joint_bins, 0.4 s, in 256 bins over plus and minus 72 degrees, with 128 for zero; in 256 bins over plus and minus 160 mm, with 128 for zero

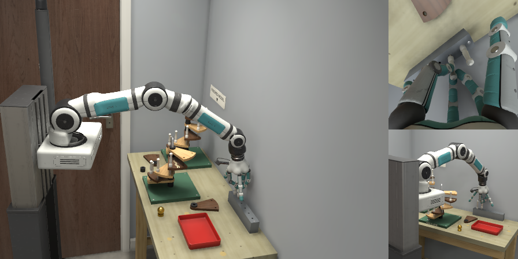R joints -4 69 54 3 47 -10, 810 60 107, 18 5 -98, 96 20 18, 7, tips 0 -10 146, 97 -32 142, 6 9 146, -8 10 146, -100 -32 140. Torso joints 799. Base. Camera 409 -1472 1017, 10 92 -38, 99 -8 7

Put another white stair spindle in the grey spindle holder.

128 130 126 128 127 128 18 128 128 128 128 128 128 128 128 128 128 128 128 128 128 128 128 128 128 128
